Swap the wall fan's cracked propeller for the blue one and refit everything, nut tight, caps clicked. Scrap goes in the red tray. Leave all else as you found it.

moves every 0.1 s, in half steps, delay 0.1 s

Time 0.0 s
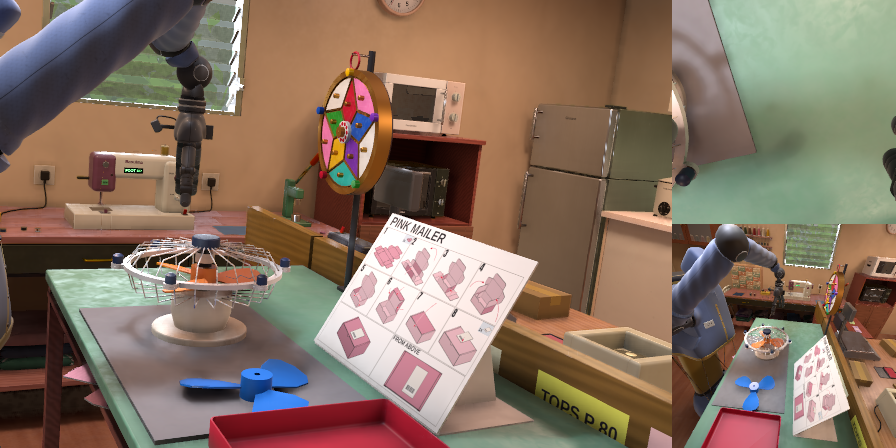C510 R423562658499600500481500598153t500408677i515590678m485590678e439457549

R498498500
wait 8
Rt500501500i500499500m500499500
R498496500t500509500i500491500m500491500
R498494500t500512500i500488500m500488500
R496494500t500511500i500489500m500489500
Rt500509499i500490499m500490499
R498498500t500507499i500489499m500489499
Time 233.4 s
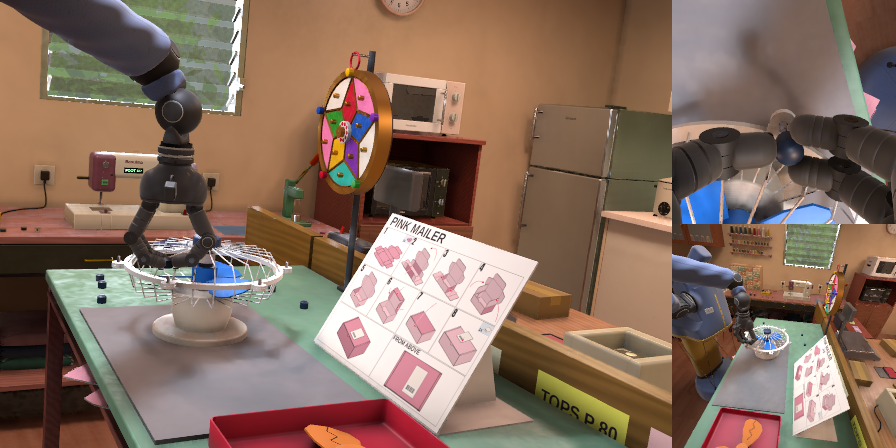C510 R439581556500600500400500492007t500484658i515513660m485514660e389465462

R498520502
R498514502
hold
R496500502
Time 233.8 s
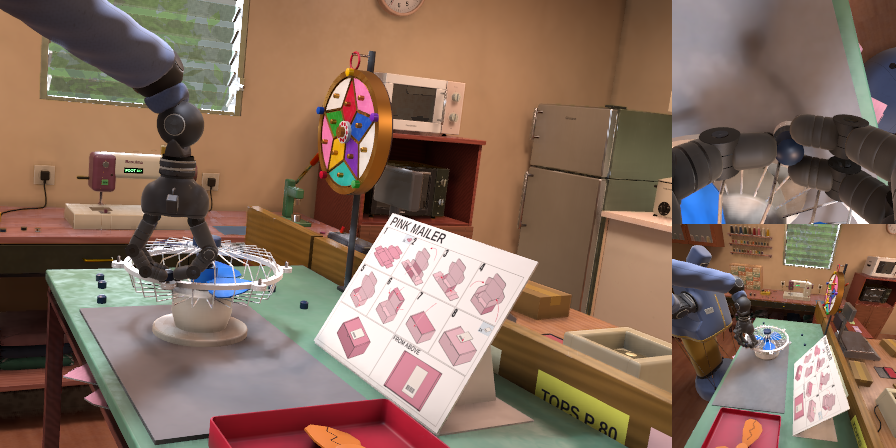C510 R439586555500600500400500492007t500484658i515513660m485514660e391467462

hold
hold
Rt500503499i500497498m500497498
Rt500501500i500499500m500499500
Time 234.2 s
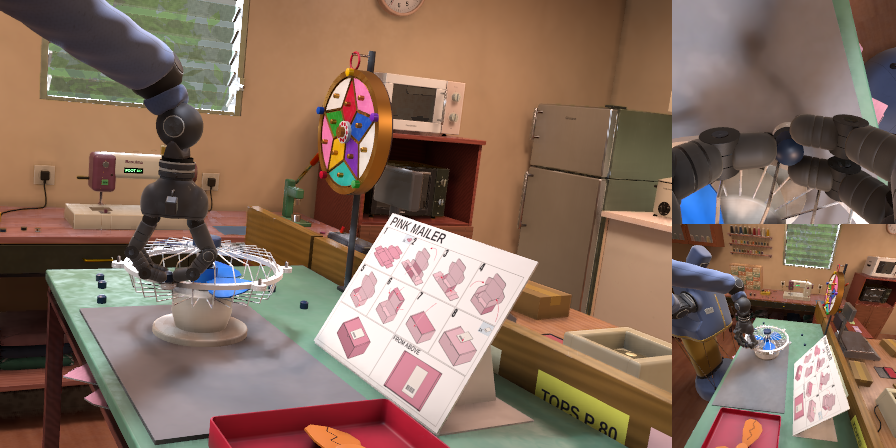C510 R439586555500600500400500492007t500484658i515513660m485514660e391468461

R498496502t500499500i500501500m500501500
Rt500498500i500502500m500502500
Rt500497500i500504500m500504500
Rt500496500i500505500m500505500
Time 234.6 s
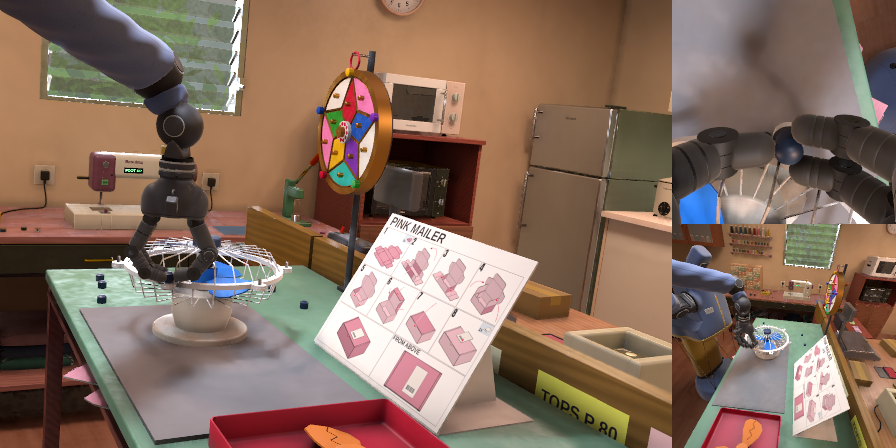C510 R439586555500600500400500492010t500482659i515515660m485515660e391468461

hold
Ri500504500
Ri500502500
hold
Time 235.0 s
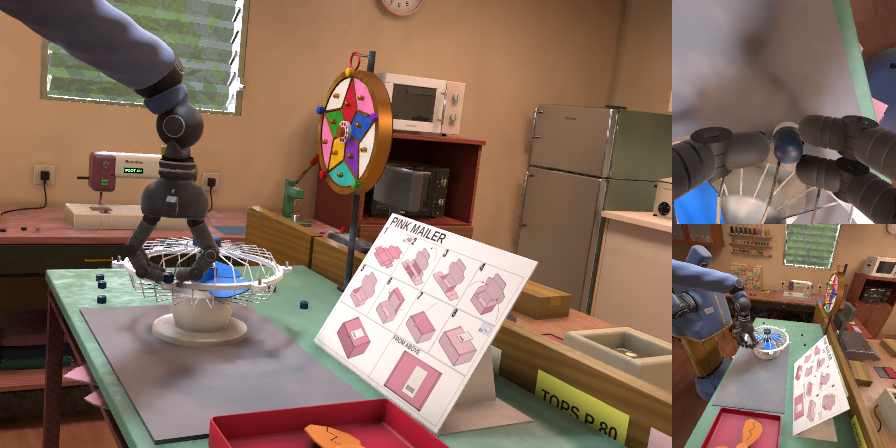C510 R439586555500600500400500492019t500479659i515520660m485520660e391468461

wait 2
R498496502
R498490502
R498482502e492492501
R494474502
R490468501
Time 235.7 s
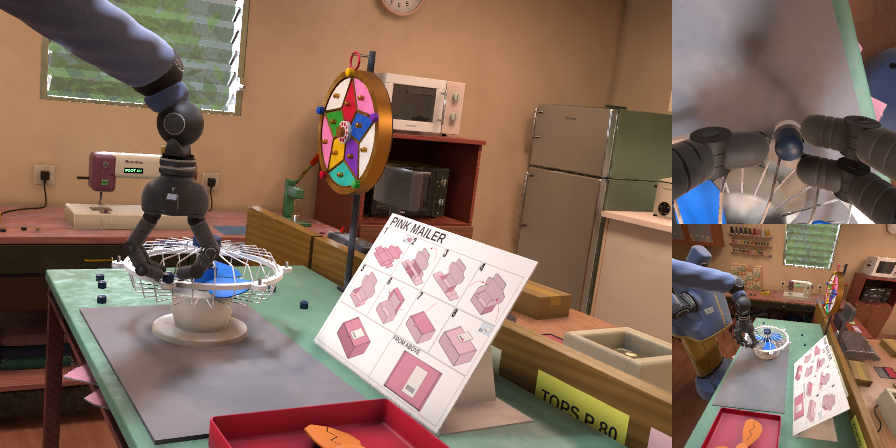C510 R439585555500600500400500492019t500479659i515520660m485520660e390467462

R474476500
R462490499
R470500500
R488506501
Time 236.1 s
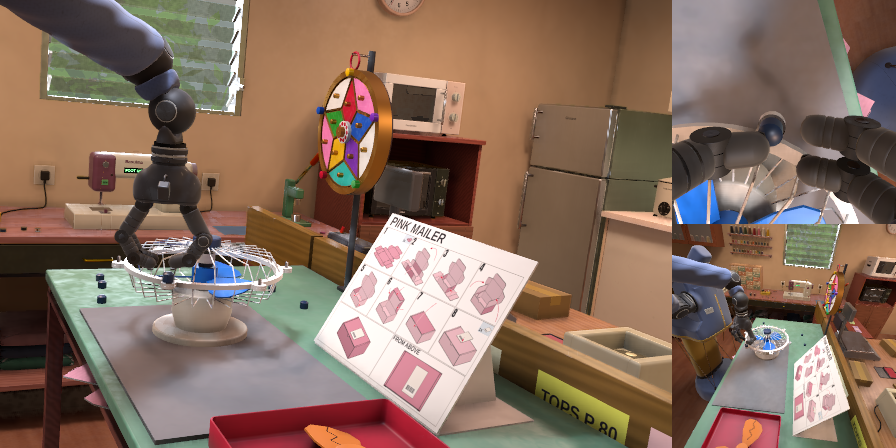C510 R434581555500600500400500492019t500479659i515520660m485520660e387465459

R500514502
R502520504
R500522504e512510503
R498526502
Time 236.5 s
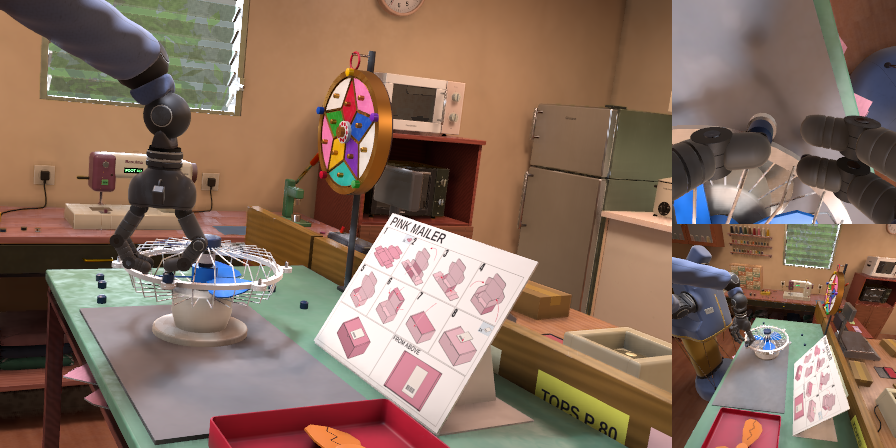C510 R434583555500600500400500492018t500480657i515520660m485520660e388466460

R496524502t500497504
Rt500496506
Rt500495507
R494514502t500494508
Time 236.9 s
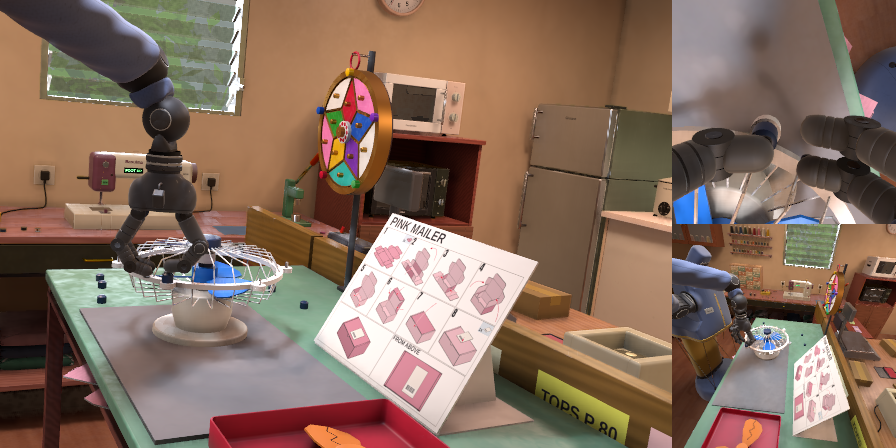C510 R434584555502600501400502492016t500482653i515520660m485520660e389466460

R494498500t500494509
R496480500t500493510
R512472505t500493509
R525472512t500495505
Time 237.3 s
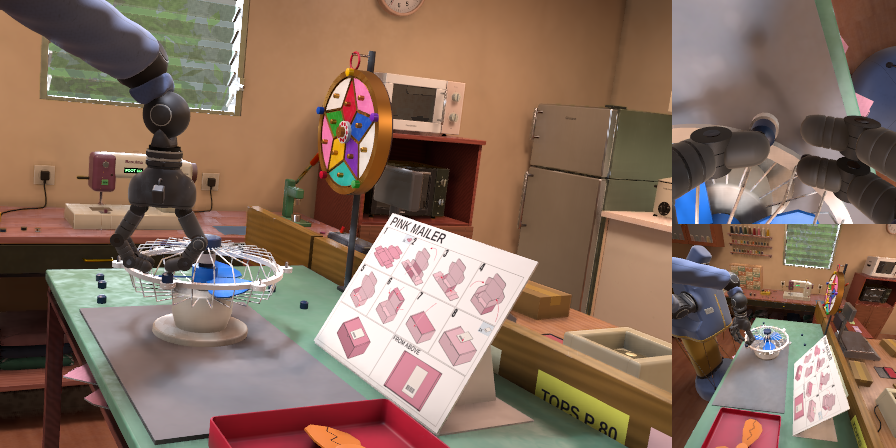C510 R434581555501600500400501492021t500477661i515520660m485520660e388466460

R519482511t500501498e505490516
Rt500504495
hold
Rt500502497
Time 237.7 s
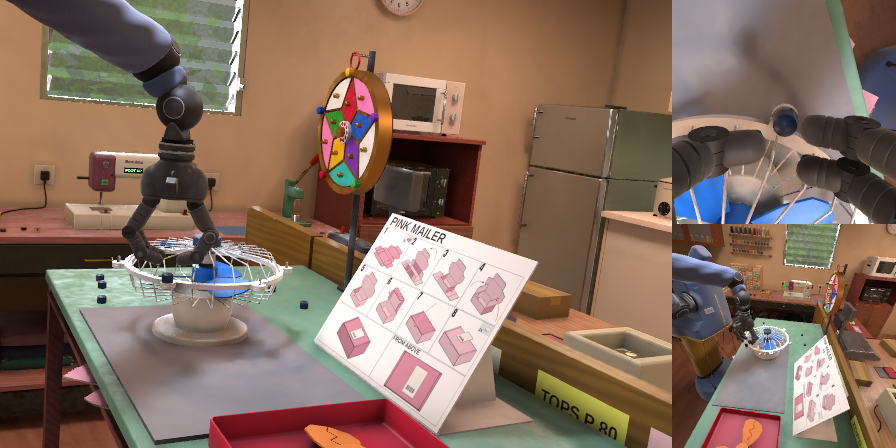C510 R438579557500600500400500492020t500477660i515520660m485520660e388463463

R498496500
R496484506
R489472513500498500500
R473462538500492500500
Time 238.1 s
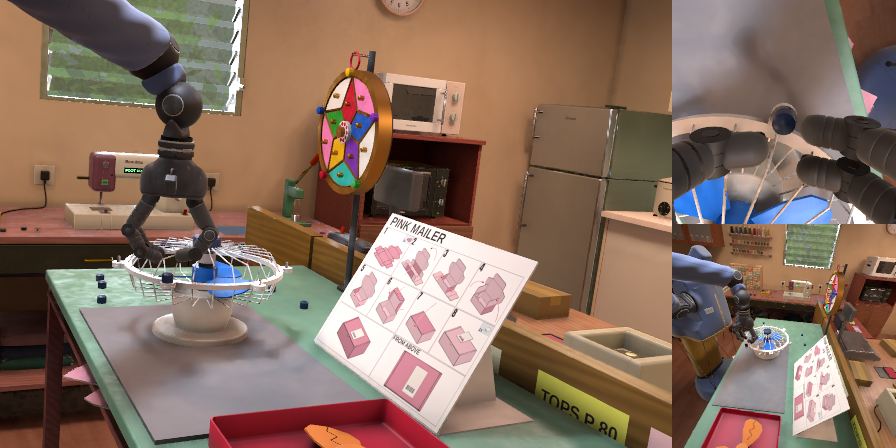C510 R437576557500600500400500491019t500479659i515520660m485520660e387462463

R455462563500486500500e497472536
R444472582498482500500e504470550
R437484592500480500500e510474557
R435494593500480500500e516480559
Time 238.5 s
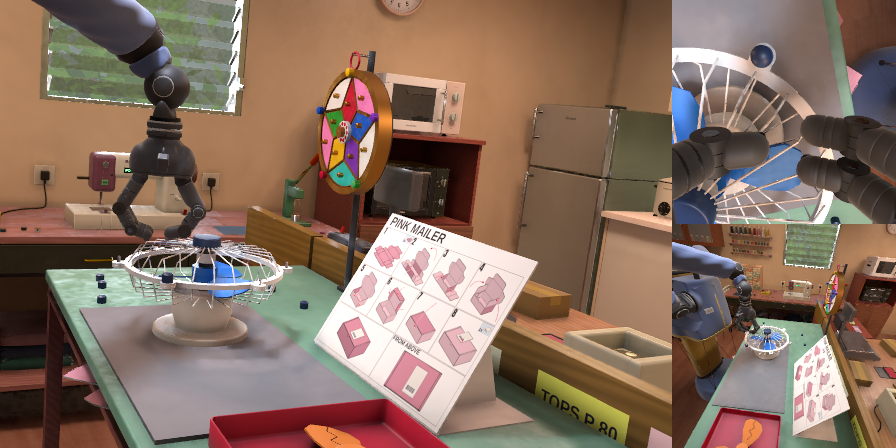C510 R428571571500600499402500481019t500479659i515520660m485520660e387457470

R433498593500480500500e519484562
R433500593502480502500e519486566
R433502595502480502500e519486570
R433502595502480502500e517486571
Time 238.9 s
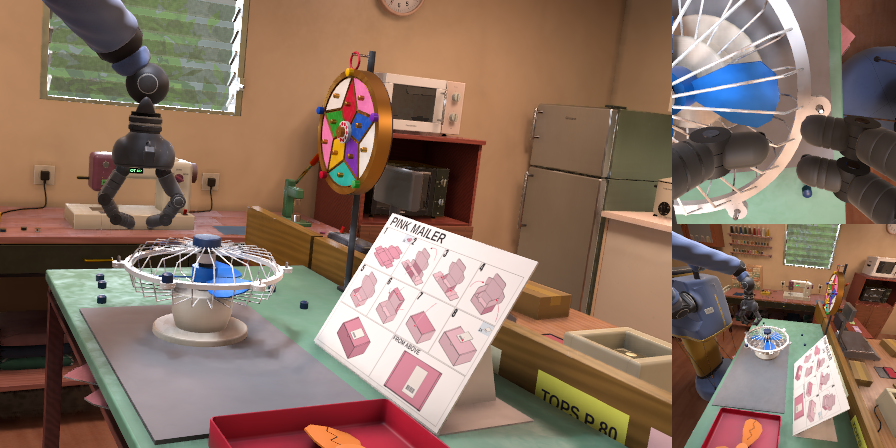C510 R413571593501600499406500465019t500479659i515520660m485520660e390450490

R435502595502480502500e516490575
R435502595502480500500e516492577
R435508595502480500500e518494582
R437524592502480502500e522502586
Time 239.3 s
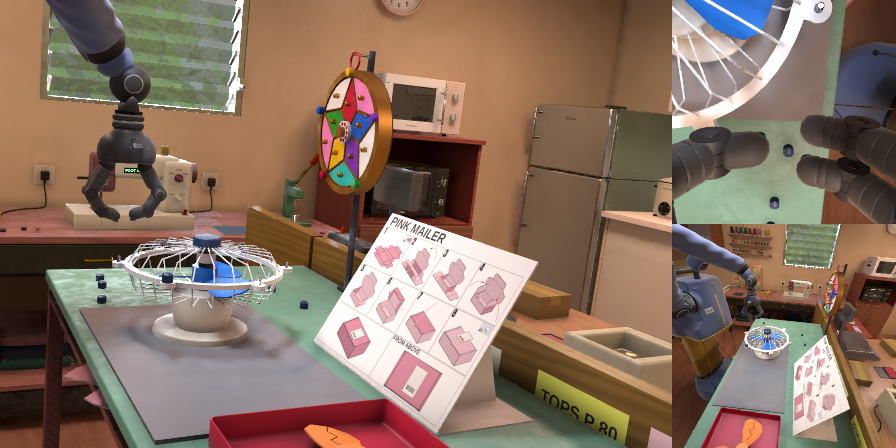C510 R400572613501600499412500452019t500479659i515520660m485520660e393447509

R441540586502482502500e527512588
R450564573502486502500e538524585
R462584555502488500500e544536580
R473600536502492500500e551548568
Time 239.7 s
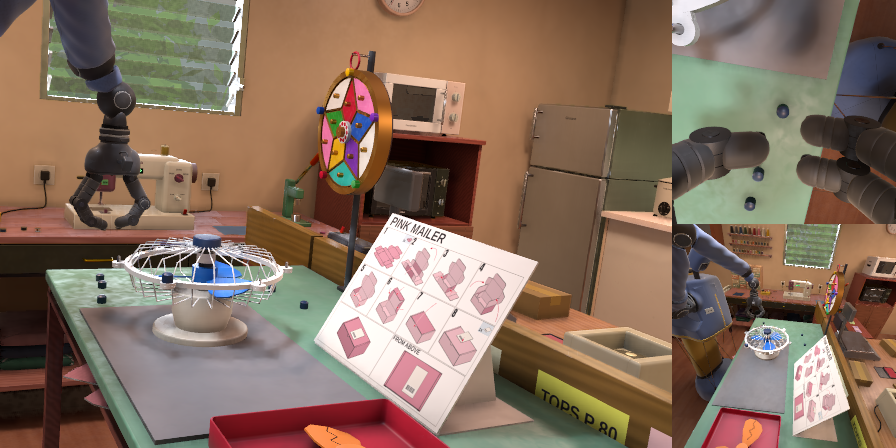C510 R390582627500600499418499443019t500479659i515520660m485520660e397449524

R484606521502496500500e554556556
R491604509e555558546
R496596502e549558538
R498570502e536544525
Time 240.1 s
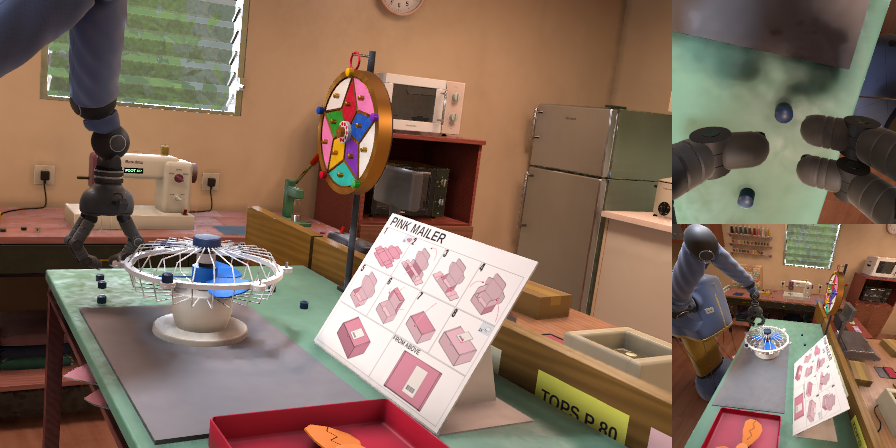C510 R387607631500600499420499441019t500479659i515520660m485520660e409462541

R498542502e523530514
R498518502e512514505
hold
hold
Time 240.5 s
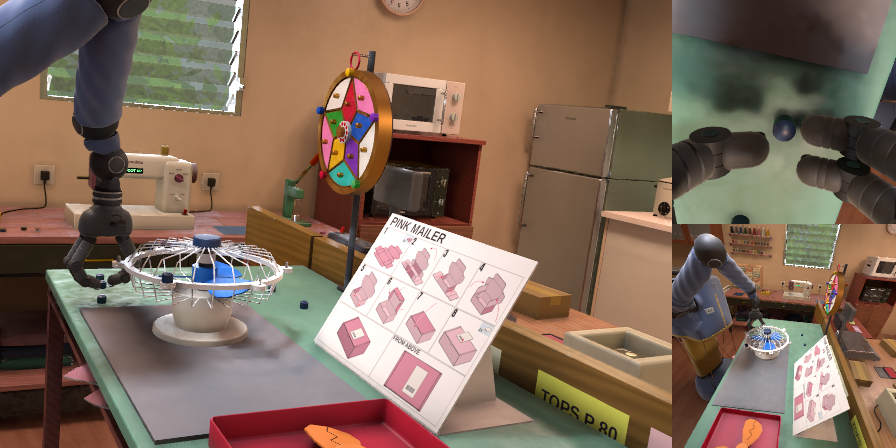C510 R387613631500600500419500441019t500479659i515520660m485520660e412465543

hold
R500508504
R502520504
R500532504
R498536502
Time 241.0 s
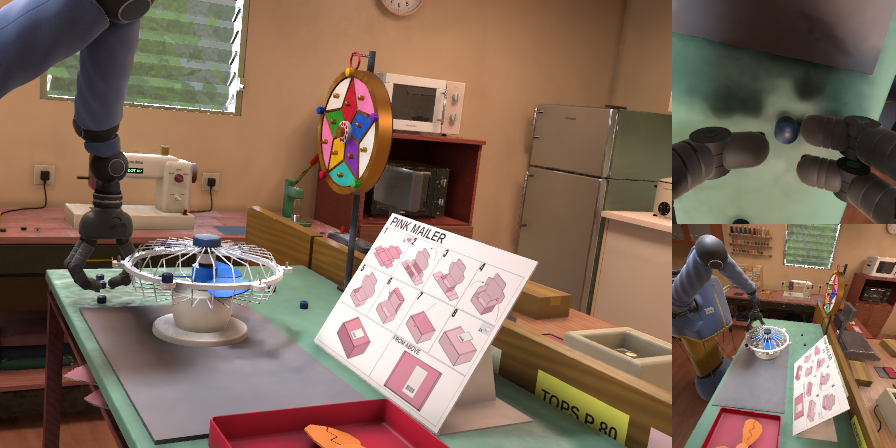C510 R388615631500600500420500441019t500479659i515520660m485520660e413467544

R498528502
R498516502
R498506502
hold
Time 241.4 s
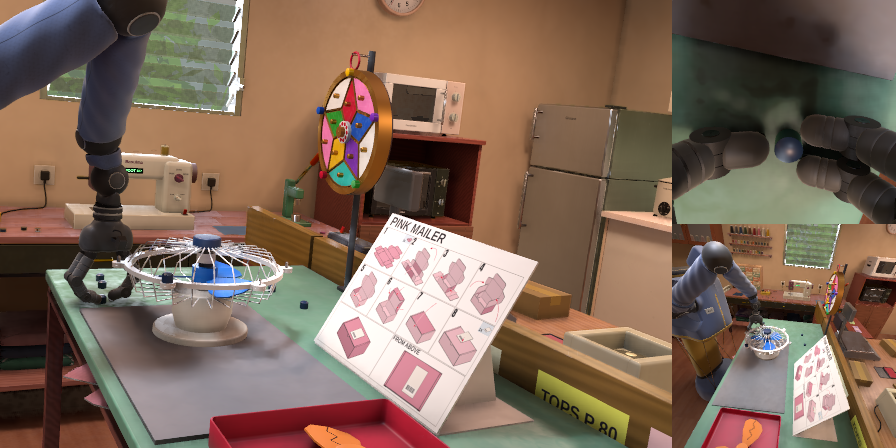C510 R388622631500600500419500441019t500479659i515520660m485520660e416471547

hold
Rt500504500i500495500m500496500
Rt500505500m500495500
Ri500495500m500495500
Rt500504500i500495500m500495500
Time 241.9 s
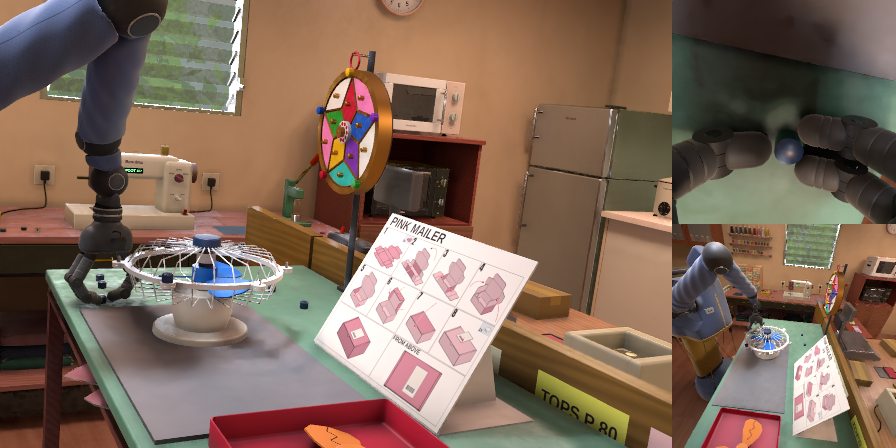C510 R388622631500600500419500441012t500482659i515516660m485517660e416471547

Rt500498500i500495500m500495500
Rt500499499i500499499m500499499
Rt500501498i500499498m500499498
Rt500505497i500499498m500499498
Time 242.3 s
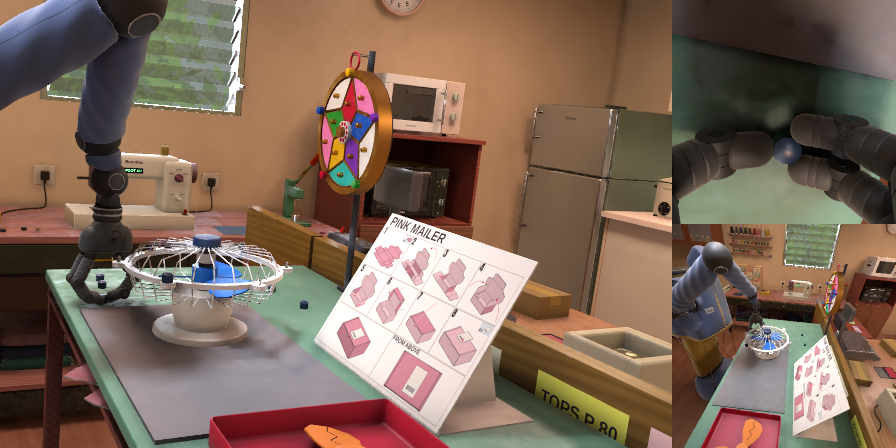C510 R388622631500600500419500441010t500481659i515513660m485514660e416471547

Rt500505498i500498499m500498499
hold
Ri500497499m500497499
Rt500503499i500496499m500496499
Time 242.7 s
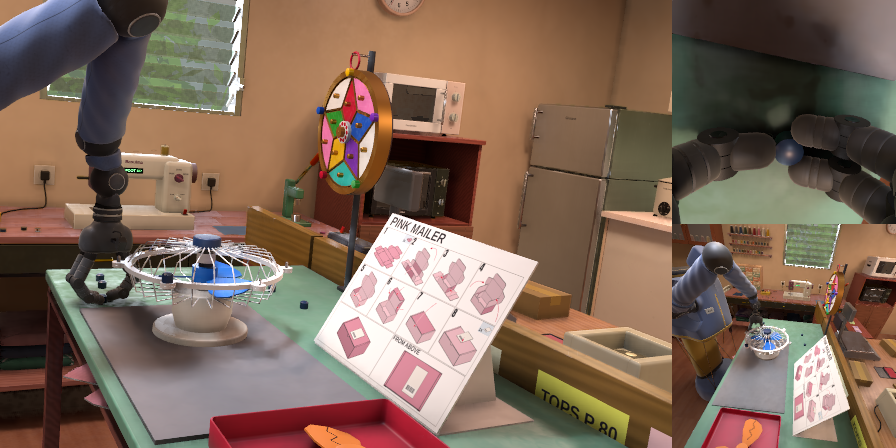C510 R388622631500600500419500441008t500484657i515514660m485514660e416471547

hold
R498496500t500504499
R498486500i500496498e495490492
R498470502m500496498e489480485
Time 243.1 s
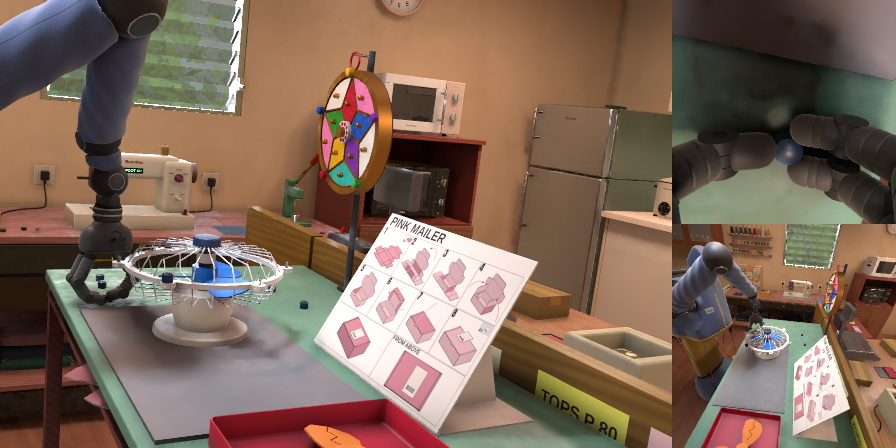C510 R388621631500600500419500441008t500484658i515513660m485513660e416471547

R498442502500498500500e480466470
R498418498e469454456
R503400490500494500500e460444441
R508396479500488500500e457444431
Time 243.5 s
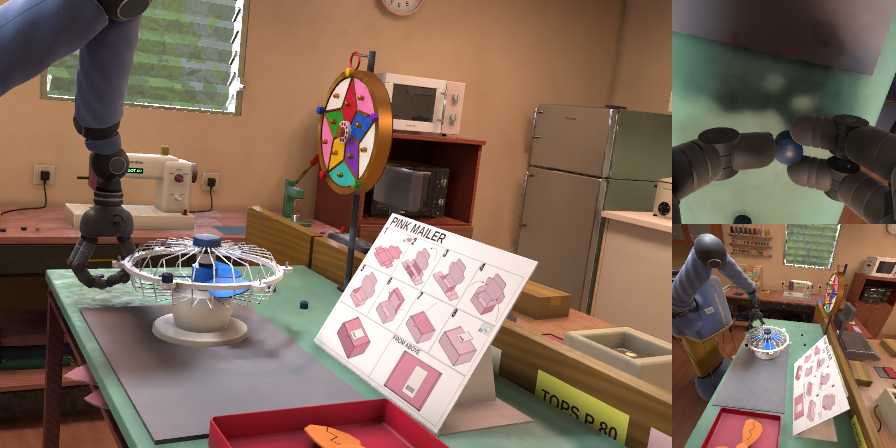C510 R388608630500600500420500440007t500484658i515513660m485513660e408461538

R513400463500480500500e458450419
R520410447498472500500e457458409
R527424434498464500500e459466401
R532438422498458502500e460474397
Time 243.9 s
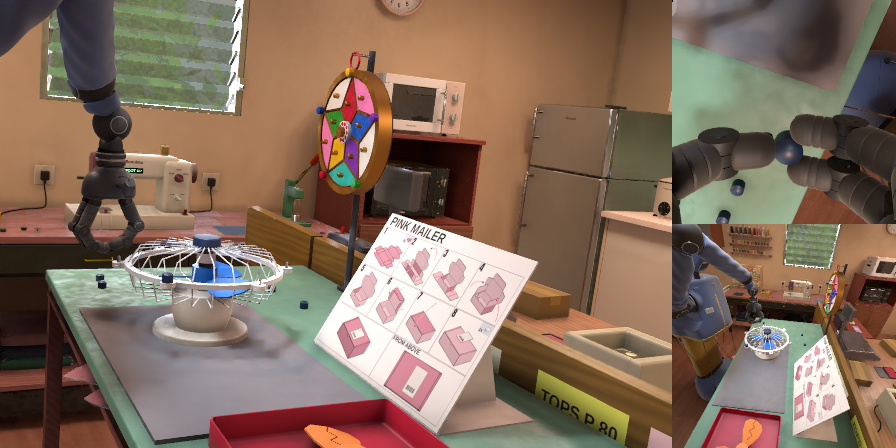C510 R391590623500600501429501429007t500484658i515513660m485513660e401452524

R535452412498452502500e464484395
R535464406498450500500e466492395
R537472405498448500500e467498399
R537478405498448500500e467502405
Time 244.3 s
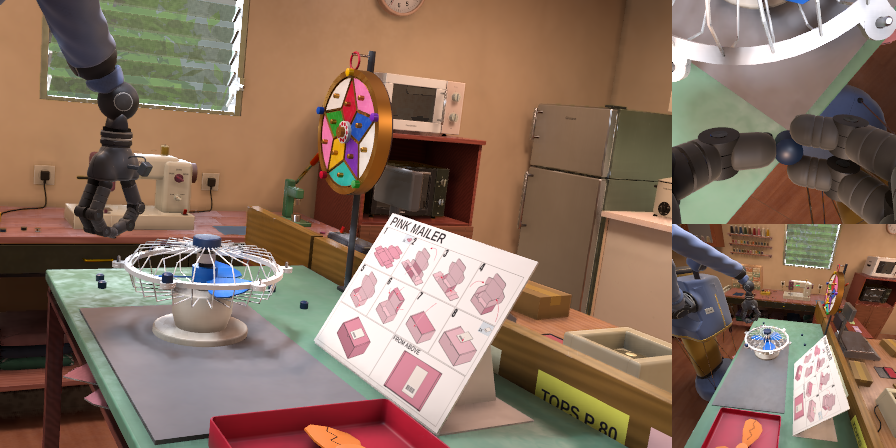C510 R400578602500600501461501408007t500484658i515513660m485513660e391448496

R535488410498452498500e470508414
R530498422498458498500e477512428
R520510449498472500500
R510516477498486500500
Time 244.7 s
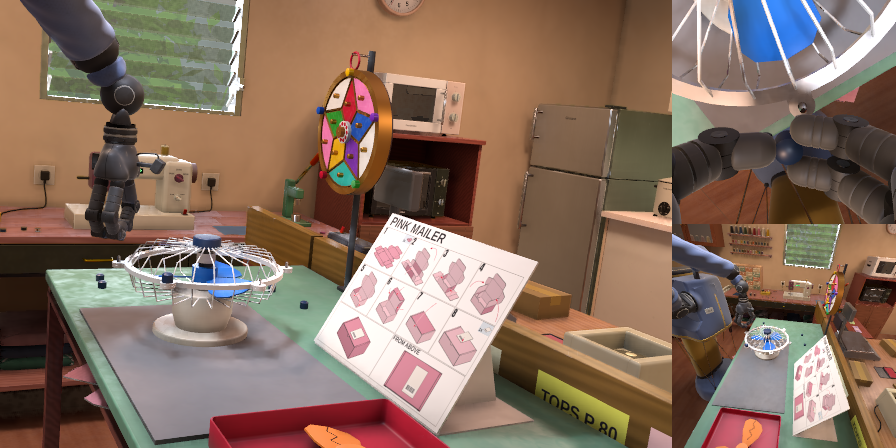C510 R406577585500600501491501400007t500484658i515513660m485513660e386450482

R502514496
hold
R496498502498500498500
hold
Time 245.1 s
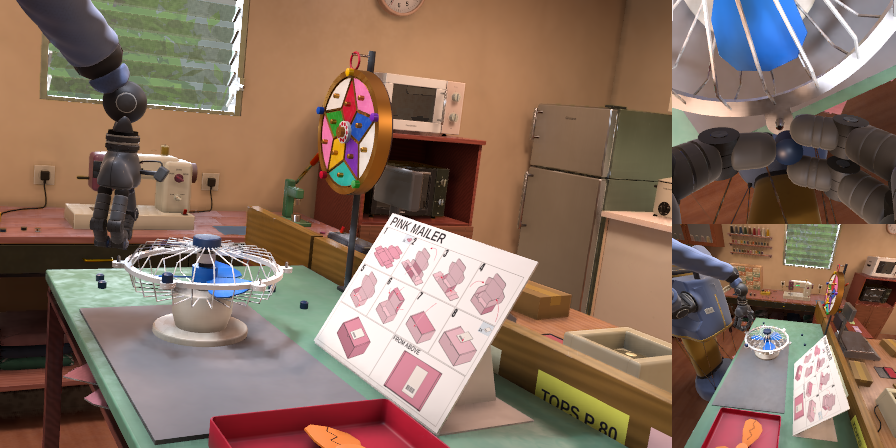C510 R408579582499600501497501400007t500484658i515513660m485513660e387452480

R498500502
R503508508
R505516512
R503520512
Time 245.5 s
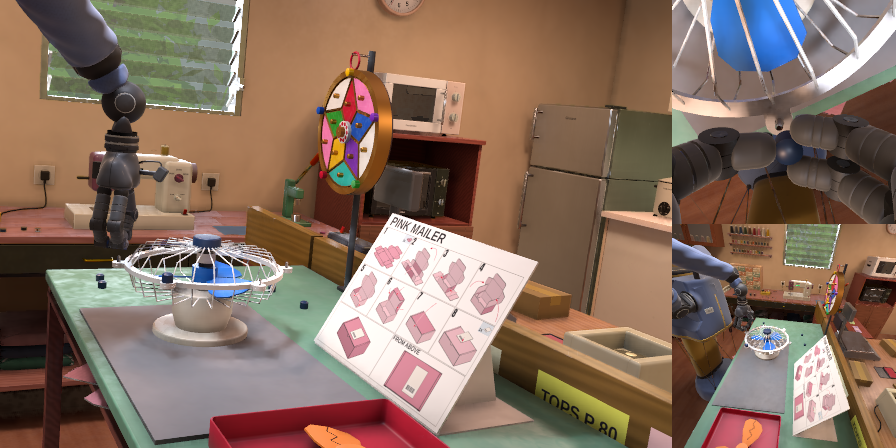C510 R408580582500600500497500400007t500484658i515513660m485513660e387452481

R500522506
R498518502
R496514500
R496508500
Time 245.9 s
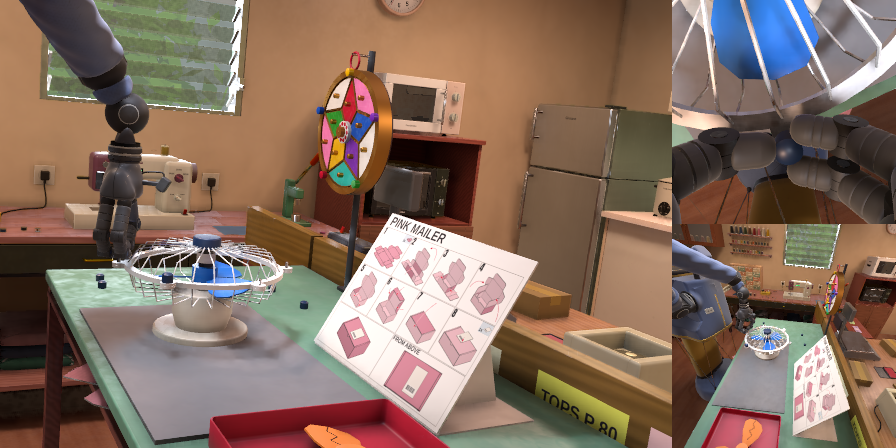C510 R409585584500600500497500400007t500484658i515513660m485513660e391454484

R498502502e500500500
hold
hold
Rt500503499i500497499m500497499
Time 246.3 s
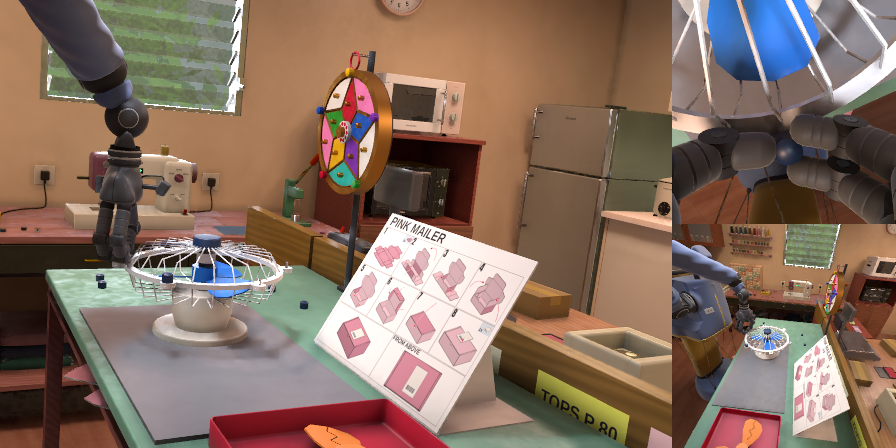C510 R409586584500600500497500400007t500484658i515513660m485513660e391453484

Rt500501500i500499500m500499500
Rt500499500i500501500m500501500
Rt500498500i500502500m500502500
Rt500497500i500504500m500504500
